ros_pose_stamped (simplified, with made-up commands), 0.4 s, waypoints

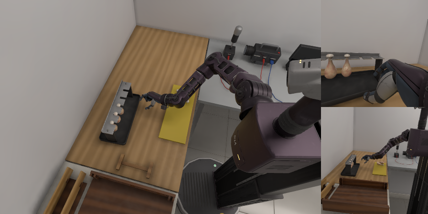R 484 -338 973, 68 17 -71, 55 -76 34, 30, tips 13 10 104, 13 69 105, 6 36 63, -8 34 55, -18 32 50. Base. Camera 401 222 1856, -1 -52 -85, -100 0 1
pose: {position: {x: 0.4840, y: -0.3385, z: 0.9727}, orientation: {x: 0.860, y: 0.342, z: 0.375, w: 0.050}}
gripper: {position: 0.0297}
thumb: {thumb_x: 0.0125, thumb_y: 0.0100, thumb_z: 0.1044}
index: {index_x: 0.0129, index_y: 0.0686, index_z: 0.1050}
middle: {middle_x: 0.0055, middle_y: 0.0362, middle_z: 0.0625}
ring: {ring_x: -0.0084, ring_y: 0.0338, ring_z: 0.0553}
little: {little_x: -0.0180, little_y: 0.0325, little_z: 0.0497}
base: {forward: 0.0000, left: 0.0000, turn_left: 0.000}

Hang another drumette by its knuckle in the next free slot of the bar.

pose: {position: {x: 0.4216, y: -0.3583, z: 0.9852}, orientation: {x: 0.745, y: 0.588, z: 0.265, w: 0.170}}
gripper: {position: 0.0298}
thumb: {thumb_x: 0.0126, thumb_y: 0.0099, thumb_z: 0.1044}
index: {index_x: 0.0129, index_y: 0.0688, index_z: 0.1050}
middle: {middle_x: 0.0055, middle_y: 0.0362, middle_z: 0.0618}
ring: {ring_x: -0.0084, ring_y: 0.0335, ring_z: 0.0547}
little: {little_x: -0.0181, little_y: 0.0325, little_z: 0.0501}
base: {forward: -0.0002, left: 0.0000, turn_left: 0.000}
